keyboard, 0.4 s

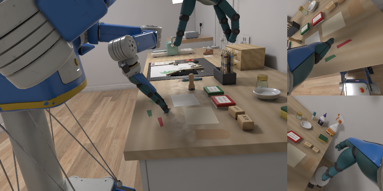R 134 42 491, 0 100 0, 99 0 -14, 96, tips 15 -12 123, 21 106 124, 4 106 125. L -41 280 666, -34 94 -11, -89 -35 -30, 28, tips 55 -104 74, 27 -140 101, 4 -152 103. Camera 307, -3 32 95, 99 10 0

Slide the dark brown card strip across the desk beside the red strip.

L> d11 s51 e2 x3 middle 1 0 -1
